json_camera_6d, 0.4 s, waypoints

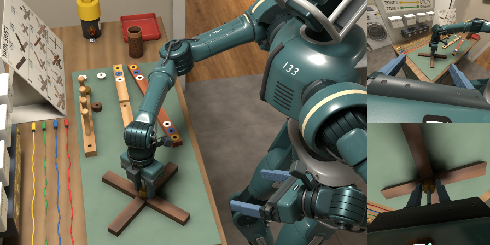R -107 182 1509, 1 72 69, 80 41 -44, 35. L 141 140 1149, -76 -7 65, 60 -46 65, 110. Base. Camera 1221, 0 -73 -69
{"right": {"position": [-0.107, 0.182, 1.509], "rotation": [0.603, -0.559, 0.569, 0.798, 0.409, -0.442], "gripper": 0.035}, "left": {"position": [0.141, 0.140, 1.149], "rotation": [-0.251, -0.884, -0.394, 0.599, -0.462, 0.654], "gripper": 0.110}, "base": [0.000, 0.000, 0.000]}

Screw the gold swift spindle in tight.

{"right": {"position": [-0.107, 0.181, 1.509], "rotation": [0.606, -0.558, 0.567, 0.795, 0.409, -0.447], "gripper": 0.000}, "left": {"position": [0.142, 0.140, 1.149], "rotation": [-0.251, -0.884, -0.394, 0.599, -0.462, 0.654], "gripper": 0.110}, "base": [0.000, 0.000, 0.000]}
